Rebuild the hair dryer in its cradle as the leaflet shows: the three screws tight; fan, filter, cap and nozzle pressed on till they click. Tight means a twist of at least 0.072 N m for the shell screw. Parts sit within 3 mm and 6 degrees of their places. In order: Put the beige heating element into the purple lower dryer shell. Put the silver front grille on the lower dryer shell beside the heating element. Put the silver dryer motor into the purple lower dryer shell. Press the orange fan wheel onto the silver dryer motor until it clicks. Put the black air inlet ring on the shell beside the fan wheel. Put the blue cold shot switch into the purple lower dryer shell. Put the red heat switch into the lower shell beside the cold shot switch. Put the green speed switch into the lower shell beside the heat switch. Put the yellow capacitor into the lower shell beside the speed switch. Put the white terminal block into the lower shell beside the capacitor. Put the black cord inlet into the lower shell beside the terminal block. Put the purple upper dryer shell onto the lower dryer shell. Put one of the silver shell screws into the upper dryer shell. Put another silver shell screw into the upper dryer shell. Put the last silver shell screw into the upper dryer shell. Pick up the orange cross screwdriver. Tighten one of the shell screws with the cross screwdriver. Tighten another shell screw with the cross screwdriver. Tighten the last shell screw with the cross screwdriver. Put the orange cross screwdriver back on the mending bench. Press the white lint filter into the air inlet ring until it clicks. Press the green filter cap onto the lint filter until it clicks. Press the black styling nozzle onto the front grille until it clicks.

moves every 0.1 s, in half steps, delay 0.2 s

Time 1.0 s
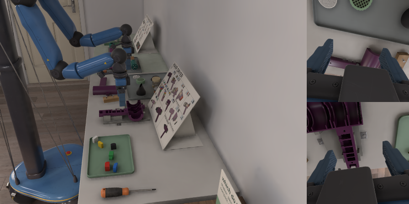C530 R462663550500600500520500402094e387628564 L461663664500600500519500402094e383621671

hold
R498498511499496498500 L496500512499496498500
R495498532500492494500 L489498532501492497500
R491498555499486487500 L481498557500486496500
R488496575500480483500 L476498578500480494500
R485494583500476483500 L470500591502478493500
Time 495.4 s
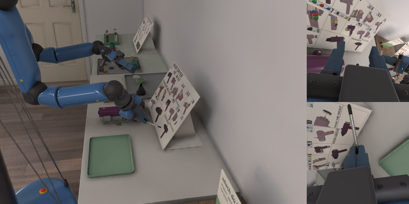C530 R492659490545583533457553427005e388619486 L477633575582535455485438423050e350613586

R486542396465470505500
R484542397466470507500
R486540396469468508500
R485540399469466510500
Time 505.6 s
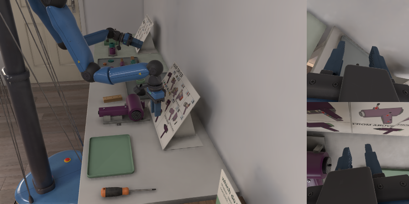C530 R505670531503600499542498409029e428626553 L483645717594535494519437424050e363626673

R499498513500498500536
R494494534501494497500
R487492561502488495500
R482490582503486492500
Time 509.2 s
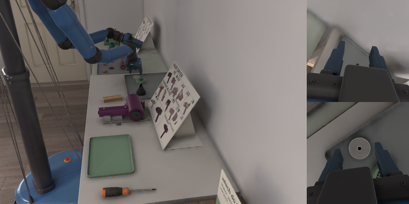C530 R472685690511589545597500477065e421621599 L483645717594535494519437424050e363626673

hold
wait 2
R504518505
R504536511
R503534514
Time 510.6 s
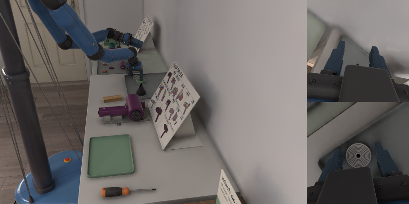C530 R474693693511588546597500477065e423617604 L483645717594535494519437424050e363626673

R497500499
hold
hold
hold
R500500500500500500460
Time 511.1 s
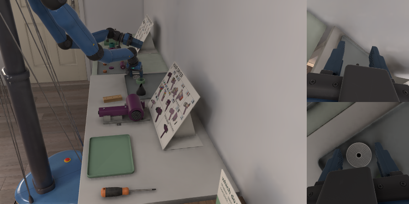C530 R473693693511588546597500477065e423618603 L483645717594535494519437424050e363626673

R500500500500500500460
R500500500500500500460
hold
R500498500500500500460
R500498500500500500460
R500500500500500500490
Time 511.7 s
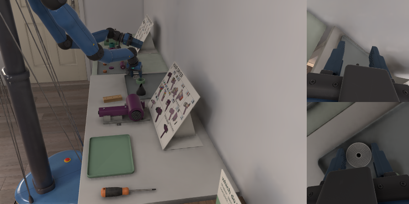C530 R474693693511588546597500477048e423618603 L483645717594535494519437424050e363626673

R500500500500500500490
R500488500500500500490 L502490506503502503500
R499466498 L503476514512506510500
R504450481494500500500 L508456527524508519500
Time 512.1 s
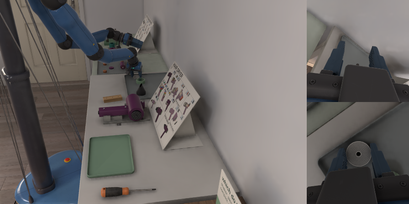C530 R474692693511588546597500477048e423618603 L483645717593536494519438424050e364626673

R512446453486502503500 L511440539532512526500
R522448429479504506500 L512432543535514529500
R530456409472506506500 L512432543535512529500
R532460400469508508500 L510442537531510525500
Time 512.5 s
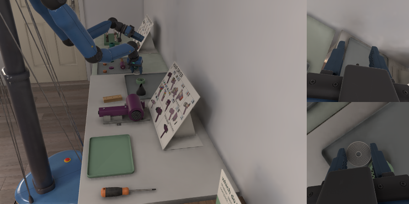C530 R476681684510592538597500475048e422621598 L485633725585553496521460411050e373620681

R532460398468510510500 L506456528522508519500
R530460401468512510500 L504474516513506512500
R527462404470512511500
R522466419474510510500
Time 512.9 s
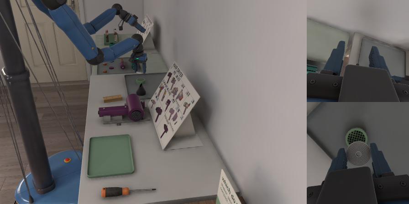C530 R483672662506599515595499468048e425621595 L487623731576565501519480404050e381613686

R516474442481508507500
R511486466489506504500
R505496485
hold
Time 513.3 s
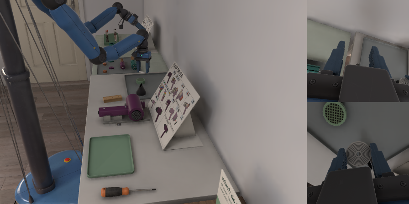C530 R487666649501600501593500463048e429620594 L487623731576565501519480404050e382613686

hold
R500498500 L498498501
hold
hold
R500498500
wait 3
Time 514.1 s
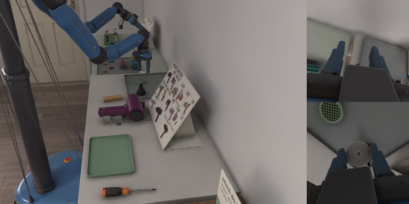C530 R487666649500600501593500462048e429619594 L487623732576565501519480404050e382613686

B500500496
B500500485
B500500469
B500501454
B500501443
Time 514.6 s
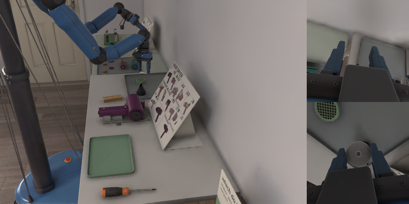C530 R489666642501600500591500458048e429619591 L493623725576565498514479403050e386613685

B501501435
L499498498 B501501432
B500501434
B500500440
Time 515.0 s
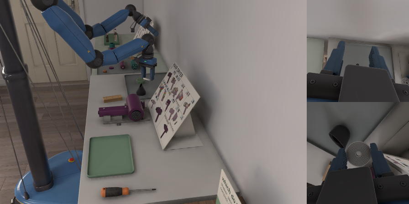C530 R496666615501600501581500441048e426619576 L515623695574565483496480402050e402613676

B500500448
B500501461
B500501478
R499498503498500501500
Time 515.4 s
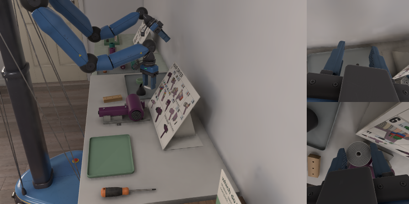C530 R497666591501600501571500429048e422619564 L528623668571565472481480404050e414613667

hold
hold
hold
hold
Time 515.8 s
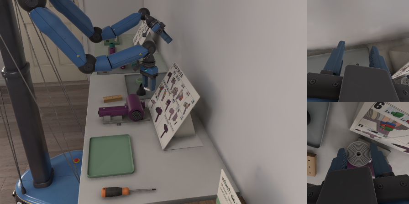C530 R496666590500600500570500428048e422619563 L529623666570565471479480404050e415613666

hold
hold
hold
hold
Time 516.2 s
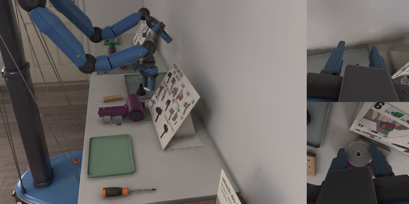C530 R496666590500600500570500428048e422619563 L529623666570565471479480404050e415613666

R508502488505516507500
R517504472512532515500
R522504457519548523500
R520506445524560529500
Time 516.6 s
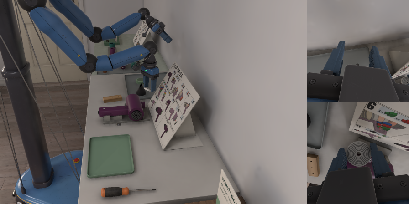C530 R498666587495600504561506421048e425617562 L529623666570565471479480404050e415613666

R514506435528564534500
R506506431528566534500
R497504430526568535500
R490502429527566537500
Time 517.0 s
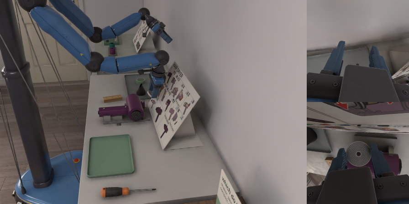C530 R502668574479593530513533407048e434613551 L529623666570565471479480404050e415613666

R487502426529564536500
R481502424529564536500
R478502425529564536500
R471502425530564538500
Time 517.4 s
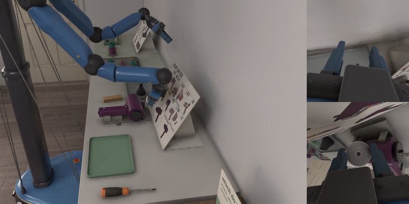C530 R499669557478577560457548424048e434612536 L529623666570565471479480404050e415613666

R460502430531560537500
R449504434531558535500
R446516448529550530500
R450530464525538525500
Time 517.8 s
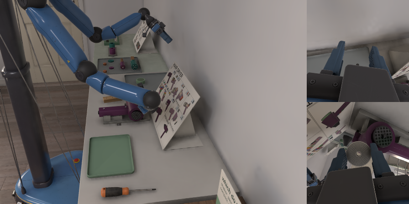C530 R491669542494555583416542465048e424616525 L529623666570565471479480404050e415613666

R467542487515522516500
R487550505
R498546511500502500500
R500536511
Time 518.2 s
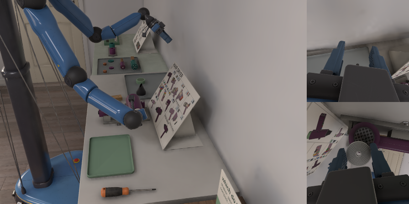C530 R483678538504544590407534487048e419618522 L529622666570565471479480404050e415613666

R498520505
hold
hold
hold
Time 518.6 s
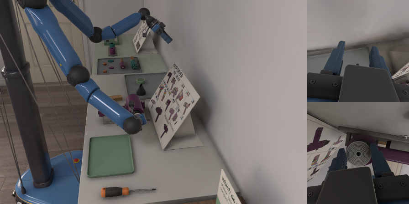C530 R483683539504545589407534488048e421617522 L529623666570565471479480404050e415613666

R499500503
R500502504500498500500
R498502507
R499502509500496500500
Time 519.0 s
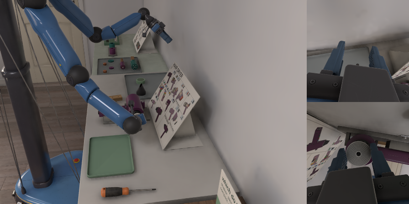C530 R483683539504545589407534487048e421617522 L529623666570565471479480404050e415613666

R497502510
R497500508500498500500
R495502508501498502500
R497502510500496500500
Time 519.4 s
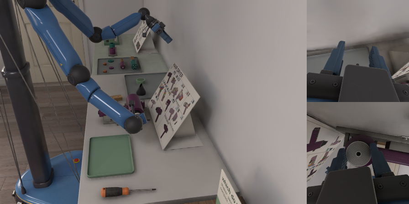C530 R483684541502545589407534485048e421617522 L529623666570565471479480404050e415613666

R499502509
R497500510500498500500
R497500510
R498500507
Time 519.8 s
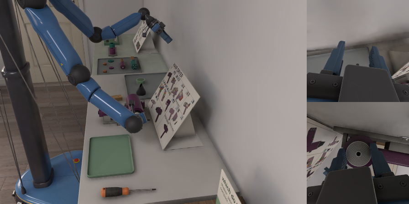C530 R482684543500545589407534483048e421617523 L529623666570565471479480404050e415613666

R498498507
R498498507
R498500507
R498500507
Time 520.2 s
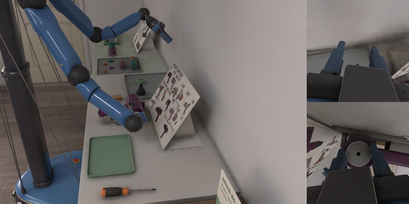C530 R482684545500545589407534483048e420618525 L529623666570565471479480404050e415613666

R498500507500498500500
R497500508
R497500510
R496500512502496499500
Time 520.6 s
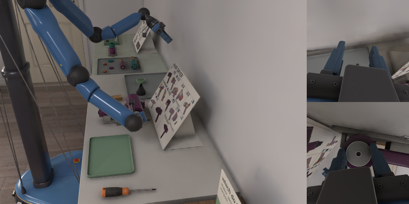C530 R482684545500545589408534483048e420619525 L529623665570565471479480404050e415613666

R497500514
R498500501500498500500
hold
hold
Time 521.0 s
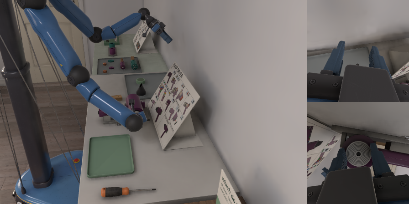C530 R482684545499545590408534482048e420618525 L529623665570565471479480404050e415613666

hold
hold
hold
R500500500500500500500
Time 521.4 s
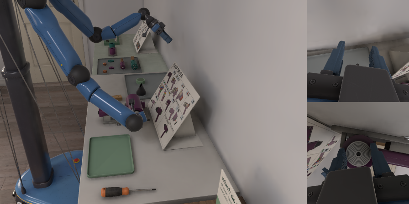C530 R482684545499545589408534482048e421618525 L529623666570565471479480404050e415613667

hold
hold
hold
R500500500500500500526
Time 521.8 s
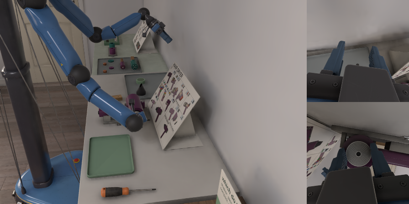C530 R482684545499545589408534482048e421618524 L529623666570565471479480404050e415613667

hold
hold
hold
hold
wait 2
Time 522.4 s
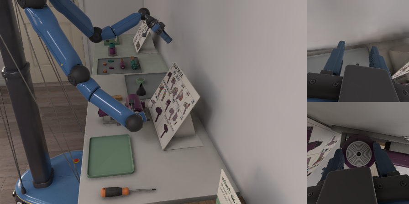C530 R482684545499545589408534482074e421618524 L529623666570565471479480404050e415613666

hold
R499496496
R498490484501498502500
R498480473
R500464472
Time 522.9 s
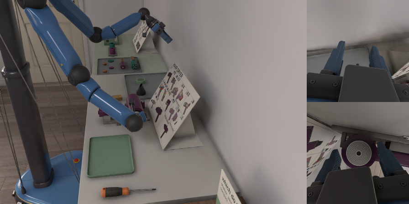C530 R482683544498545590408534481074e421617523 L529623666570565471479480404050e415613666

R498450484499498498500
R498434505496496495500
R496428534491490493500
R493432565484482487500
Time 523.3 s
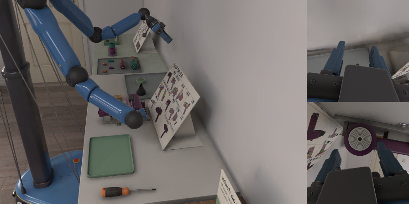C530 R482673540498546589409535479074e417620525 L529623666570565471479480404050e415613666

R492440585479478480500
R492448595478474476500
R491458600479470474500
R491472604480466469500
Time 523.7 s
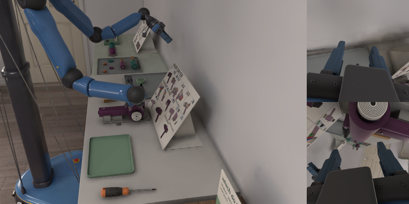C530 R480659557492560580419542460074e409626536 L529623666570565471479480404050e415613666

R491482606480464465500
R493490605481464462500
R494498607481464462500
R495504609481462462500
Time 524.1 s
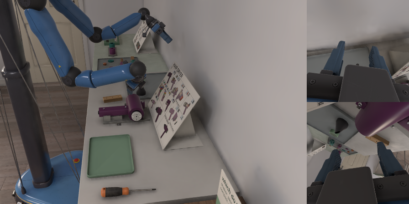C530 R478655580490574566445551434074e406628546 L529623666570565471479480404050e415613666

R494508607483460462500
R494510607482460460500
R496514607482460460500
R498516606484460459500
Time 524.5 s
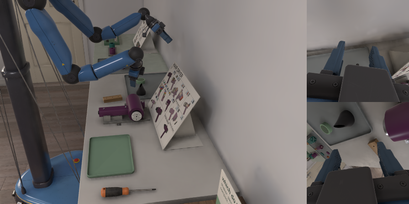C530 R477657604496585552484551415074e405628554 L529623666570565471479480404050e415613666

R498520606484460459500
R498524606487462460500
R498528606487460460500
R499536603489460459500
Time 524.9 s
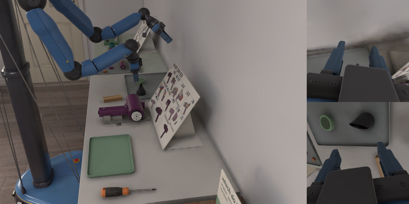C530 R476661627509590542525539411074e404627563 L529623666570565471479480404050e415613666

R500544601491460461500
R499554597492462462500
R498562591495462464500
R500564584498464467500
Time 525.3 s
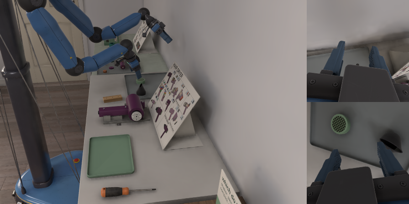C530 R476671650523589539560519422074e404625572 L529623666570565471479480404050e415613666

R499558571499470470500
R499544552498476479500
R500528532499484485500
R501514513
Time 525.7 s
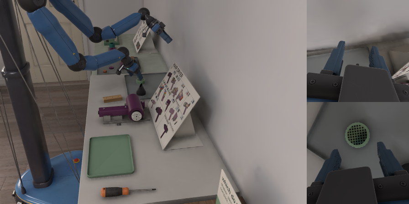C530 R475683666532584544579502439074e405622580 L529623666570565471479480404050e415613666

hold
hold
hold
hold
